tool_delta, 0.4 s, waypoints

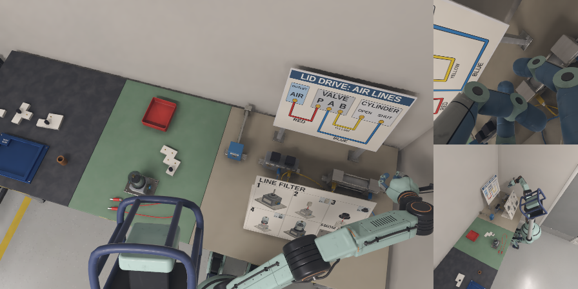R 609 1123 349, 17 68 71, -19 73 -65, 26, tips 0 28 103, 15 8 146, -15 9 147. Base. Camera 1408, 0 92 38, 100 0 0

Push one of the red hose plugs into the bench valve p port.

R404429473513509503499t500500499i500500500m500500500 B500500501
